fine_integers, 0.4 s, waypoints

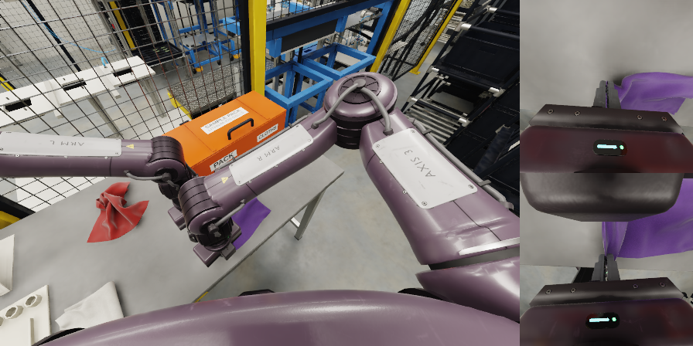R 294 84 47, 3 5 -100, 67 -75 -1, 4. L 378 148 48, -9 -3 -100, 59 -80 -3, 3. Base. Head -6 53. Camera 130 -5 619, 60 -6 -80, -10 -100 0
29445,8362,4712,-29014,-11077,-782,351,37772,14786,4777,29781,9820,-1505,269,0,0,0,-985,9191

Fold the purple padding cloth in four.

31671,5484,6994,-28504,-10823,-419,0,40342,11964,7186,30075,10481,-1605,0,2,-8,-4,-981,9191
